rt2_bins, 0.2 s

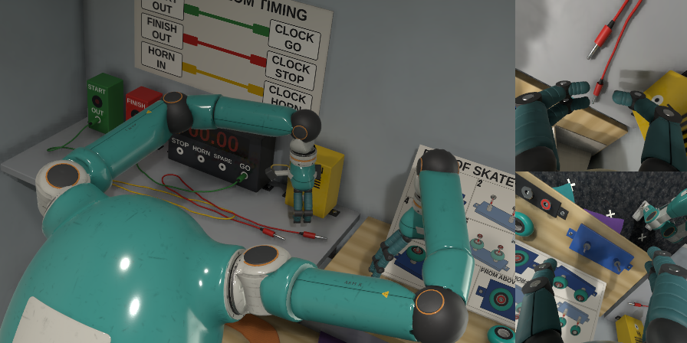R 332 -438 145, -1 1 -100, -57 82 1, 126, tips 0 -75 146, 12 74 147, -12 74 147. L 483 -126 62, 3 -6 -100, 85 53 0, 28, tips 0 23 130, 12 -22 130, -12 -22 130. Base. Camera -851 -671 1051, 76 38 -52, 49 -87 8

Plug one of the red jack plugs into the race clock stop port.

0 128 128 128 128 128 128 0 128 128 128 128 128 128 128 128 128 128 115 115 130 129 108 198 128 128 128 128 128 128 128 128 128 128 128 128
